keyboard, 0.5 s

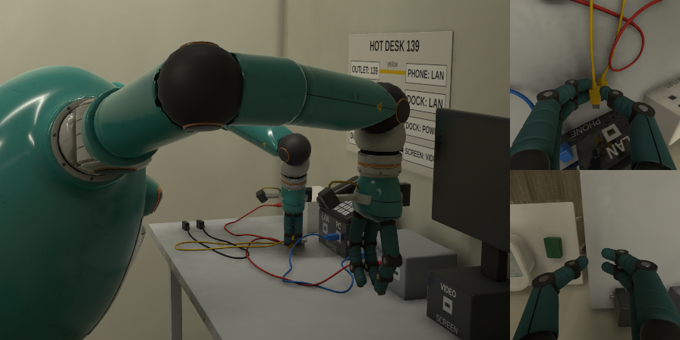R 166 317 985, -1 100 0, -30 0 95, 19, tips 0 -18 145, 12 17 147, -12 17 147. L 86 438 1678, 0 93 37, -1 -37 93, 11, tips 0 15 145, 12 -12 146, -12 -14 147. Base. Camera 471, 0 17 99, 100 0 0

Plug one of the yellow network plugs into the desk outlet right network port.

L> a2 f11 w8 x3 index 0 1 0 middle 0 1 -1
